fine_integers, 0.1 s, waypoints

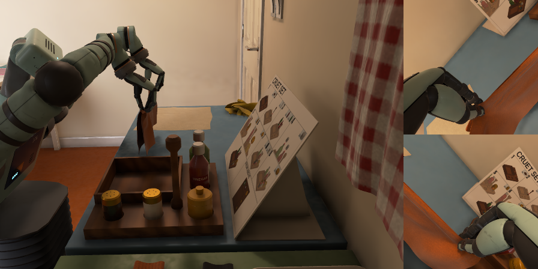R 526 69 176, -9 0 -100, 100 0 -9, 0, tips 13 32 105, 19 41 105, 2 41 105. L 527 290 175, -9 0 -100, -100 1 9, 0, tips 14 -31 105, 19 -41 105, 3 -38 105. Base. Camera 693 -913 482, 0 93 -37, 100 -1 -2
52602,6861,17605,-21791,-21763,931,0,1285,3175,10508,1883,4130,10527,246,4054,10461,52721,29019,17530,21662,-21847,-950,0,1381,-3091,10484,1900,-4143,10531,265,-3775,10502,0,0,0

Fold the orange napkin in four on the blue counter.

53102,6857,16105,-21820,-21794,875,60,1499,5547,9505,1586,2682,9810,356,3548,10177,53221,29015,16030,21690,-21882,-919,0,1545,-5374,9489,1551,-2630,9859,435,-3134,10128,16,-4,3
